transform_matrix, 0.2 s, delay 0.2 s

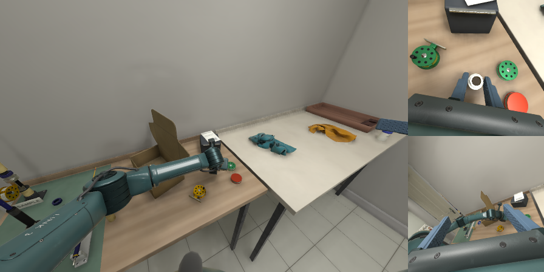R 269 -317 435, 66 75 -7, 66 -62 -42, 110. L 582 -94 43, 58 -14 -80, -24 -97 0, 31. Base. Head -4 33. Camera 118 -7 530, 83 -6 -55, -8 -100 0
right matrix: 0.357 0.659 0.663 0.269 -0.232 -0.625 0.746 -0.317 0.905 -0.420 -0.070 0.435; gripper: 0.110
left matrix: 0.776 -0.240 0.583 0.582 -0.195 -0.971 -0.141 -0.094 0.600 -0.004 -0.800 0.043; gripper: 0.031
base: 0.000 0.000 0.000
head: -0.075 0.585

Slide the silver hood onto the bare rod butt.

right matrix: 0.356 0.659 0.663 0.269 -0.232 -0.625 0.745 -0.317 0.905 -0.419 -0.070 0.435
left matrix: 0.704 -0.479 0.524 0.490 -0.385 -0.878 -0.285 -0.083 0.597 -0.001 -0.803 0.102; gripper: 0.026
